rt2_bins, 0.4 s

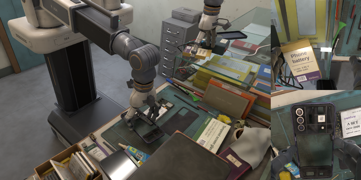R 636 -202 52, 1 0 -100, 16 99 0, 71, tips 0 -47 145, 12 42 146, -12 42 146. L 620 187 179, 0 0 -100, 0 -100 0, 126, tips 0 75 145, 12 -74 147, -12 -74 147. Camera 952 -579 572, -54 58 -62, 73 69 1

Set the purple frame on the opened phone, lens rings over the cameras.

0 124 149 131 129 127 75 141 128 128 128 128 128 128 128 128 128 128 128 128 128 128 128 0 128 128 128 128 128 128 128 128 128
